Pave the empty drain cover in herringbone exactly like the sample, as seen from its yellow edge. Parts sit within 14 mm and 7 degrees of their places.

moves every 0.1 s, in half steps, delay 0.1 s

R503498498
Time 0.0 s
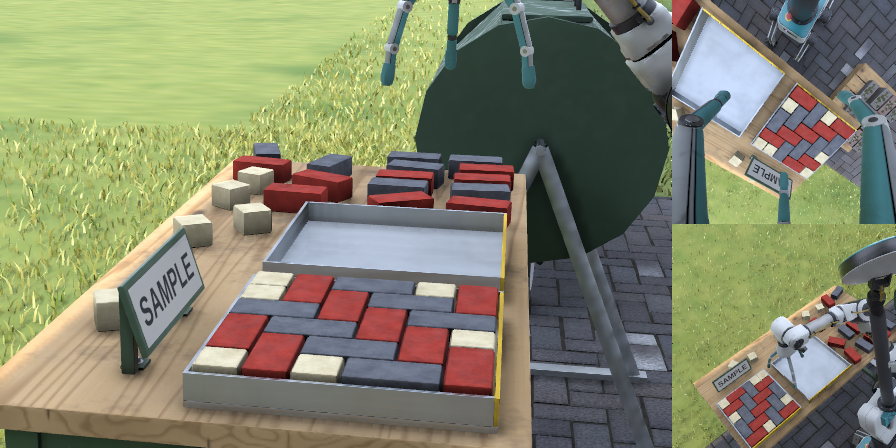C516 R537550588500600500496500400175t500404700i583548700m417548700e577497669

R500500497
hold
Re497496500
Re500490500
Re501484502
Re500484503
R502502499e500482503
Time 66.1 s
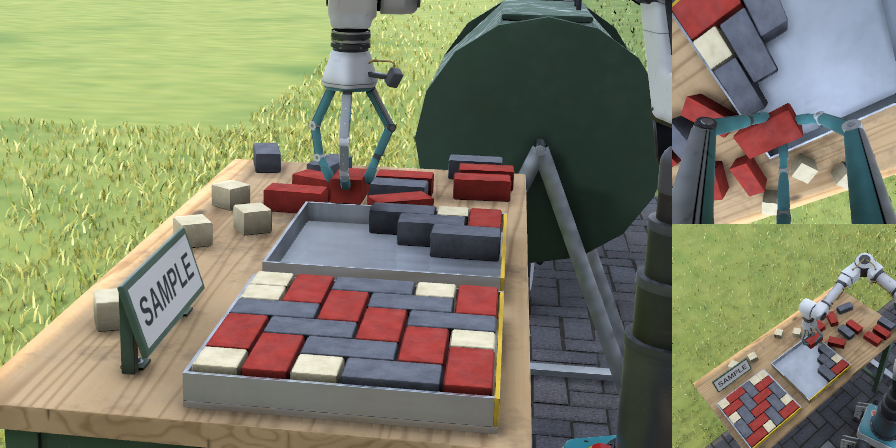C516 R506604668500600503407502463048t500467698i521513698m471516699e535506750

R505502496
hold
hold
hold
Rt499525493i485490495m529473486
R502494499503500501500
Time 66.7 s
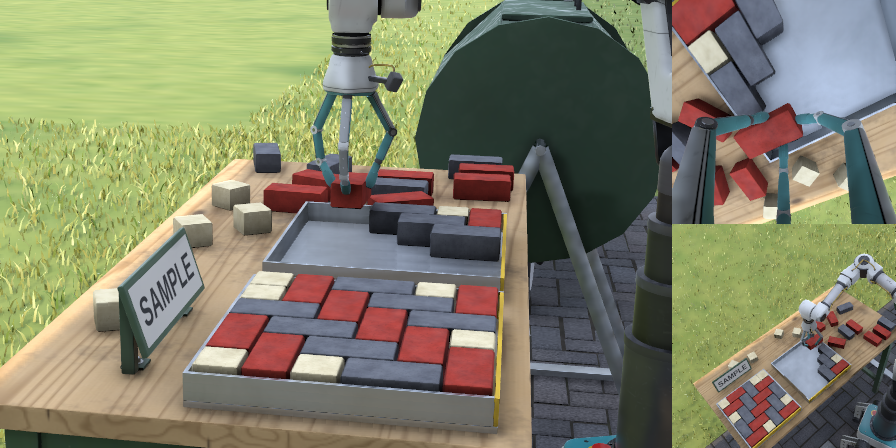C516 R507605667501600503407501464048t500467698i522513698m471516699e534507749

R502498495506500500500
R502504488514498499500t499524494i486491496m529473487
R501516487516498498500
R500532489t499525494i487491496
R502542495t499525493
R504546500
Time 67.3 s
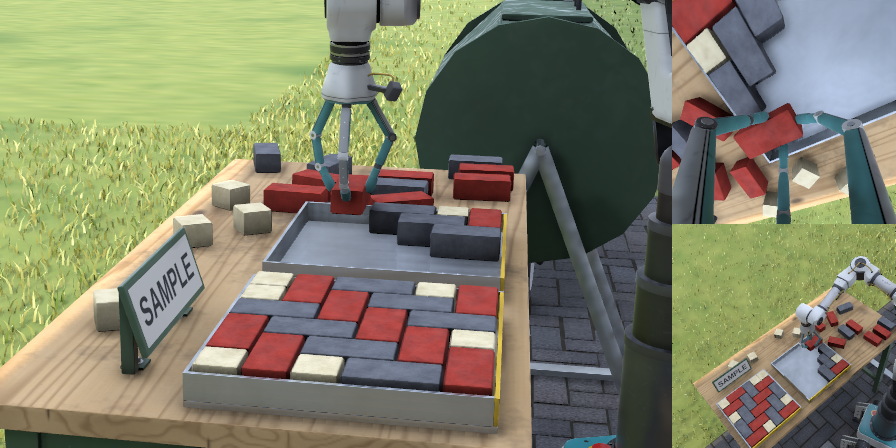C516 R506609666501599510407505463048t500467699i522513698m471516699e533509742

R507542501t499525494i487492497
R505532502t499525494i488492497
R507520501t499525494e499510496
R504510500t499525493m528472486e499506498
R504504499t499513497i494496498m515486495e499502498
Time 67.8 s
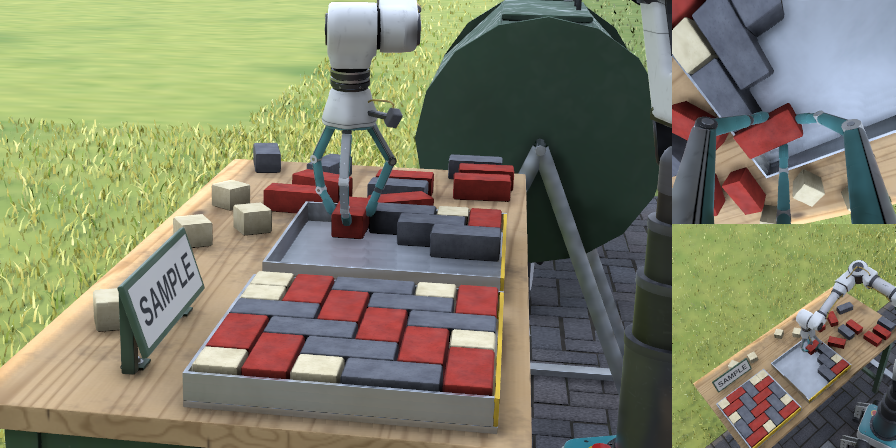C516 R507618667501599510407505463048t500467699i522513698m471516699e532513742

R504504499t500501500i500500501m500500501e499504498
R503500497t500499500i501500500m499500500
R501496493t500499500i501501500m499501500
Rt500499500i502501500m499500500
Rt500498500i503502500m499501500
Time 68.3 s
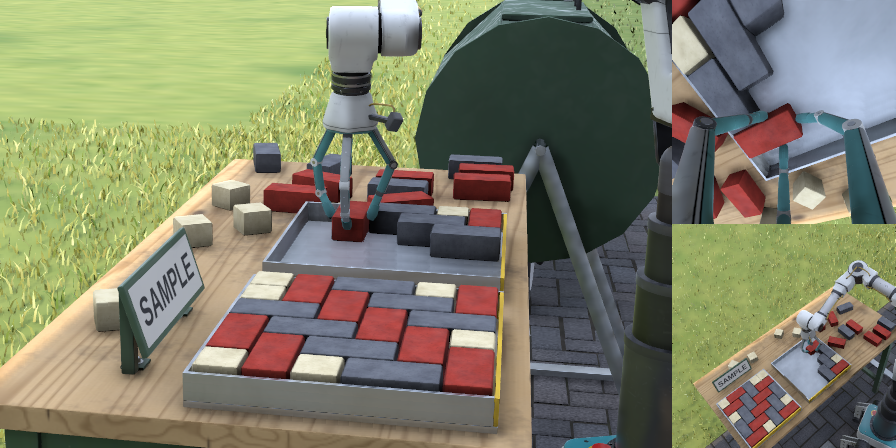C516 R507618666501599510407505463053t500465699i524514698m468518700e532513741

Rt500493500i510506500m495503499
Ri510506501m495503500
R501498497t500497501i508504501m497502500
hold
R501494497
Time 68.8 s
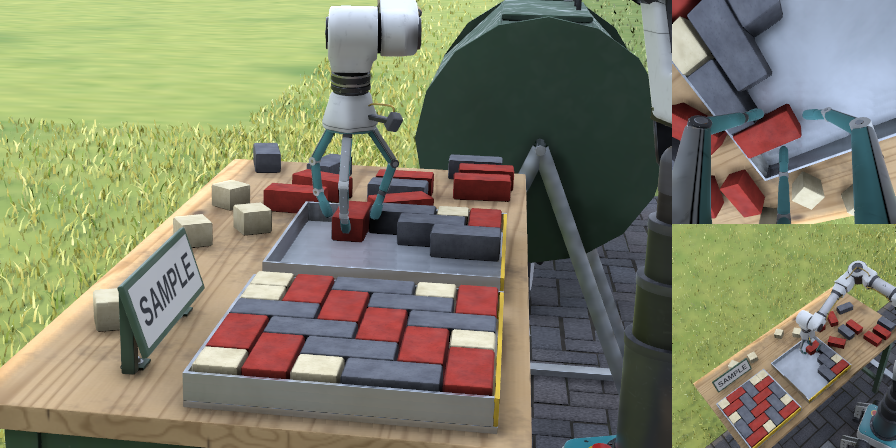C516 R507618666501599511407505463070t500458699i535520699m464521699e532513740

R504488499
R502476499
R499464503
R490456513t500502500i498499500m502499500
R475454529498502501500t500507499i492495499m509495499
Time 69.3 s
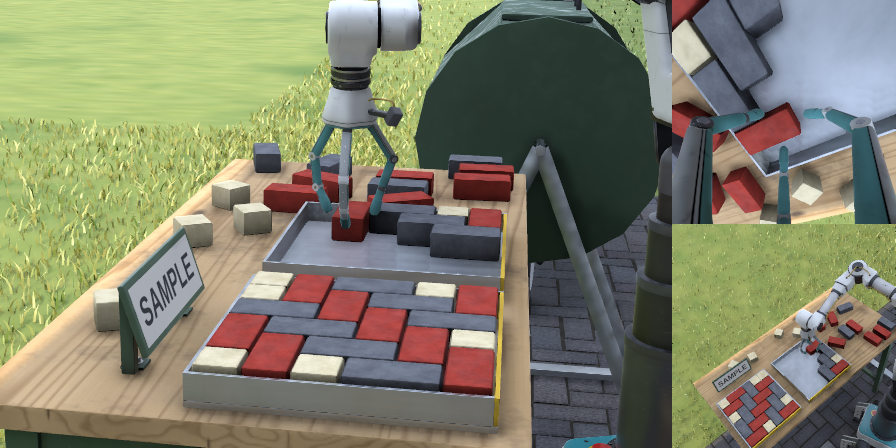C516 R507614666501599511407505463070t500459700i535520699m464521699e532511742

R457462549496502501500t500502500i498499500m502499500
R437470568496504501500t500499500i502501500e513488553
R426482579496504500500
R418488586496504500500
R419496588
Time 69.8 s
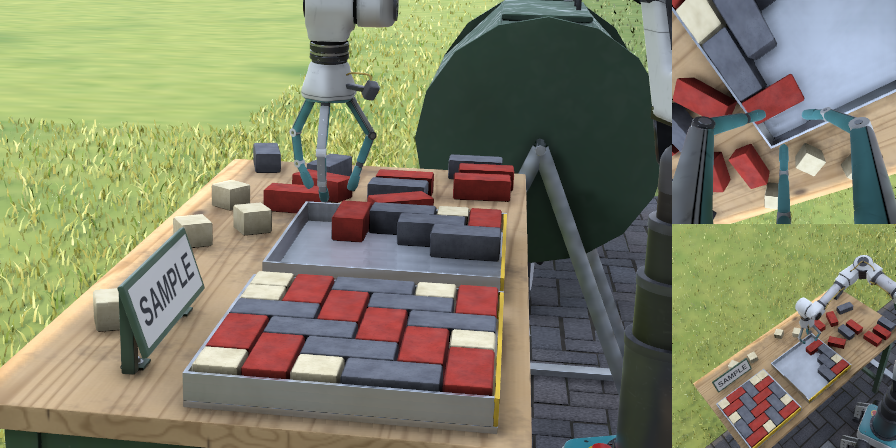C516 R495608678501600508406504465065t500461700i534519699m466519699e535509752

R417498589496504501500
R419496588496504501500e510510535
R419496588494504502500e507510529
R419496588
R418496586497502503500
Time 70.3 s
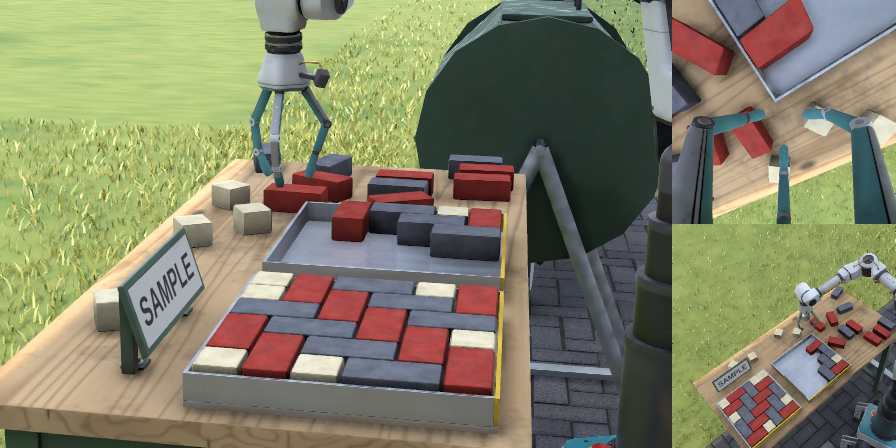C516 R477608697501600504405503468066t500461700i534519699m466519699e537511760

R420498586497504503500
R423500582497504503500
R434508572496504501500
R448514557496502501500e496520491
R464518540
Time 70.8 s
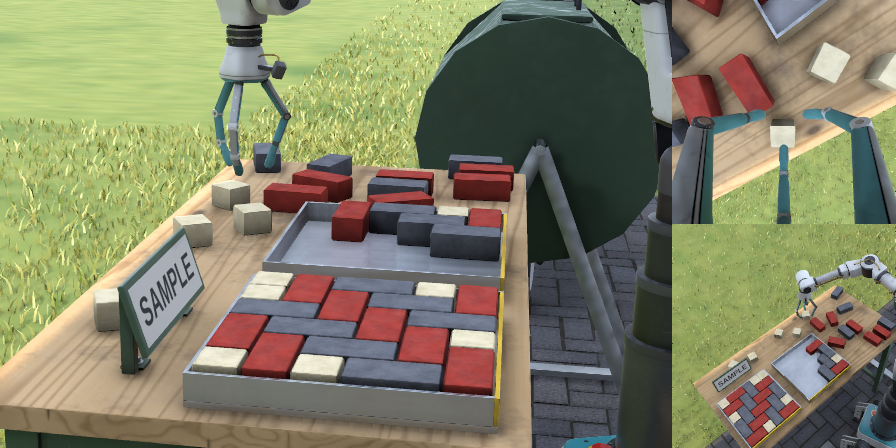C516 R460609715501600501405501470066t500461700i534519699m466519699e537516761

R479518523
R491514510501502502500
R497508503
hold
hold
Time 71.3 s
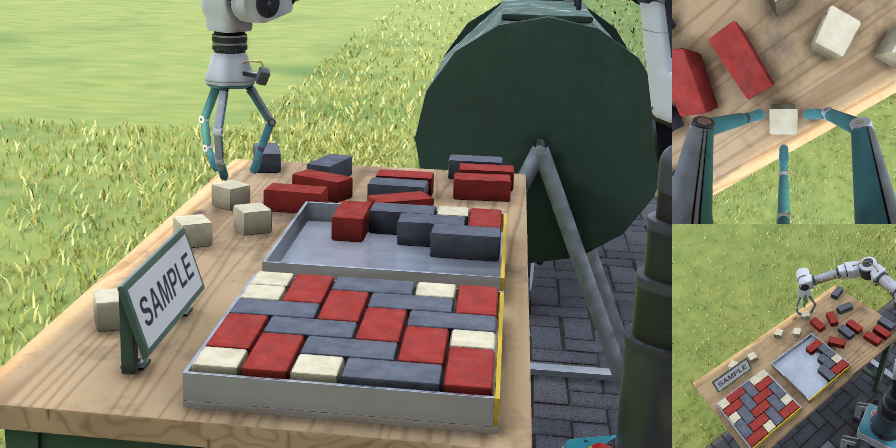C516 R456612719500600500404500471066t500461700i534519699m466519699e536517760

R504498499
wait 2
R504506499
R504514500500502500500
R503528501
R502532499
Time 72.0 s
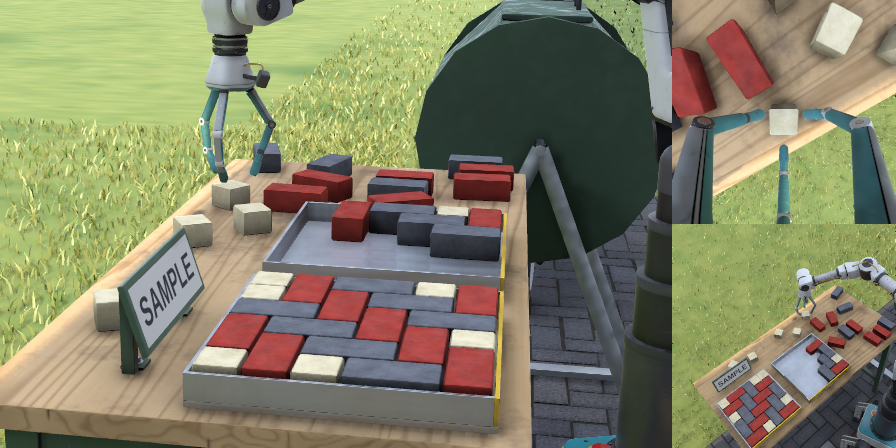C516 R456614719500600500404500471066t500461700i534519699m466519699e536519760

R502530499
R504524499t500503500i498499500m502499500
R504514499t500508500i493496500m507496500
R504506499t500512500i490495500m510494500
Rt500501500i499500500m501500500
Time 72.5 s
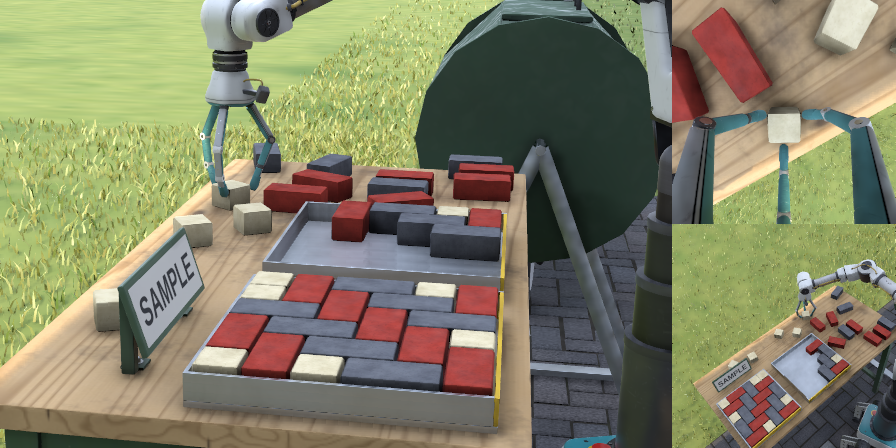C516 R456620719500600500404500472057t500466700i531518699m470517699e536522759

Rt500509497i489492497m510495497
Rt500519494i477484492m523487492
Rt500526492i468479488m532482488
R503498497i469479489m530483489
Ri469478489m529484490
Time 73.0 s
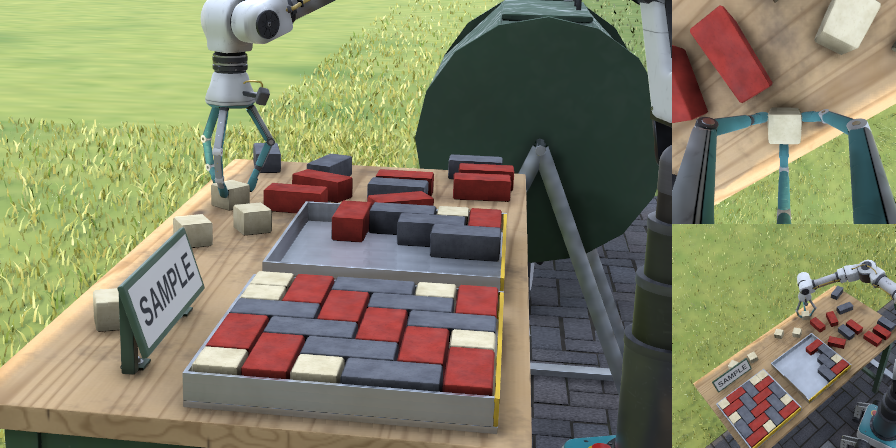C516 R456621719500600500404500472049t500469698i528519698m476514698e536522759

Ri470476489m525486492
R504496499
R504494499
R504492499i471475489m525487491
R502486499
R502482499
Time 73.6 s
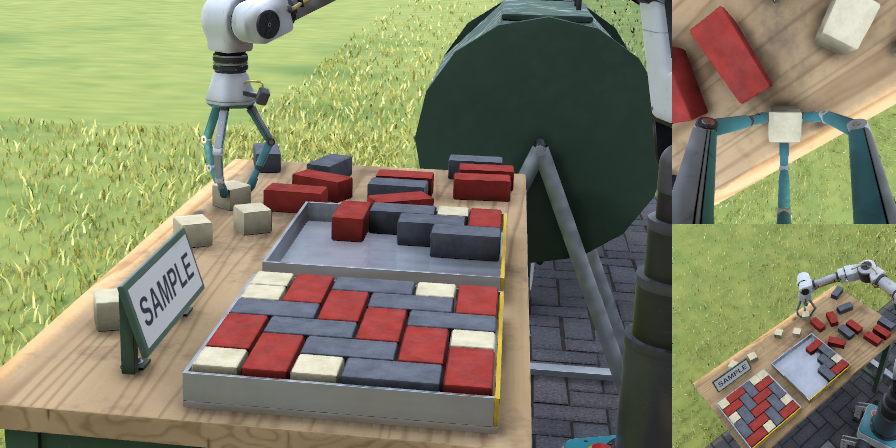C516 R456620719500600500404500472048t500469698i529518699m477514698e536522759

R502474499i470474488
R506466498
R512454491500496500500e504474505
R520444481500488500500
R541438462500480500500
